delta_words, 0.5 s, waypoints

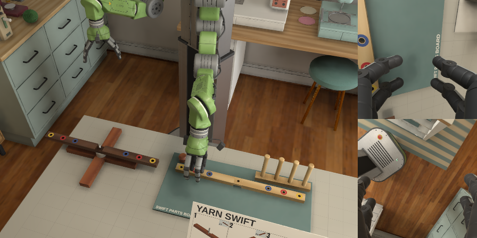R -344 926 1312, -1 100 -6, -99 -2 -17, 126, tips 18 -74 147, 18 74 147, -18 74 147, -18 -74 147. L 45 1024 754, -8 93 -35, -29 -36 -89, 41, tips 19 28 147, 18 -29 147, -18 -28 146, -18 29 147. Base. Camera 1991, -1 71 71, 100 1 0

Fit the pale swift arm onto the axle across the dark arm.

R left 1 tipaway 0 L right 109 down 33 away 41 tipaway 19 tipright 5 close 1t500499500i500500500m500500501r500500500 B500500500
